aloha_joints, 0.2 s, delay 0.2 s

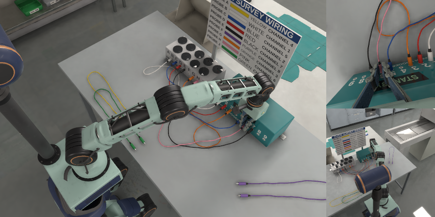R joints 29 57 15 52 -13 73 -17, 637 -258 54, -1 -1 -100, 0 100 -1, 10. Torso joints 319. Base. Camera -9 -526 1134, 33 43 -84, 77 -63 -2
[0.509, 0.986, 0.256, 0.905, -0.230, 1.277, -0.294, 0.07, 0.319, 0.000, 0.000, 0.000]

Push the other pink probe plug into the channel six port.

[0.509, 0.987, 0.256, 0.905, -0.231, 1.277, -0.294, 0.18, 0.319, 0.000, 0.000, 0.000]
